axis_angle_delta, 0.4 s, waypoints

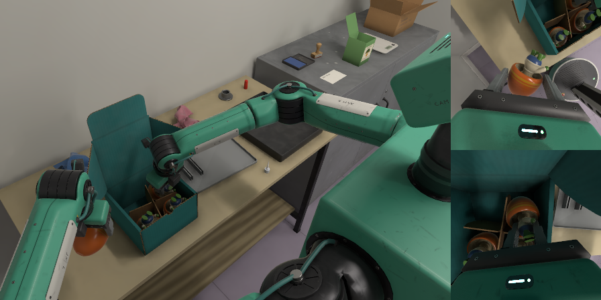R 650 107 100, 26 -9 -96, 18 -97 14, 30. L 555 372 229, 22 -12 -97, -67 -74 -6, 76. Base. Camera 31 467 906, 52 -52 -68, -68 -74 4

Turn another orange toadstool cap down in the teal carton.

right position: 0.0 0.1 4.3; gripper: 2.0
left position: -0.9 4.3 0.1; rotation: 0.39 0.90 0.18 0.1; gripper: 6.8
base: 0.0 0.0 0.0
